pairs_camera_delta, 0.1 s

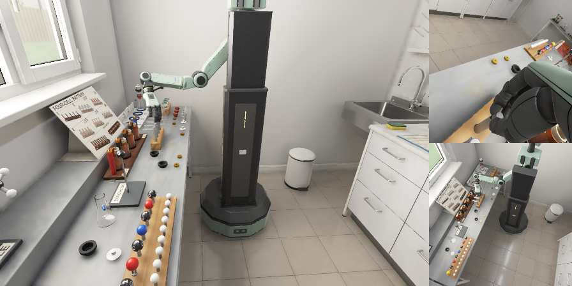R -362 -150 1418, -1 90 44, 43 40 -81, 5, tips 20 44 148, 30 67 150, 8 69 150, -13 48 75. Base. Camera 627, 1 -90 -44

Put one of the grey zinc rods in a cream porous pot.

position x=+0 y=-3 z=-1 grip=-5 thumb thumb_x=+2 thumb_y=+14 thumb_z=-5 index index_x=-1 index_y=-7 index_z=-2 middle middle_x=+0 middle_y=-8 middle_z=-3 ring ring_x=+0 ring_y=+0 ring_z=-3 | base forward=+0 left=+0 turn_left=+0.0
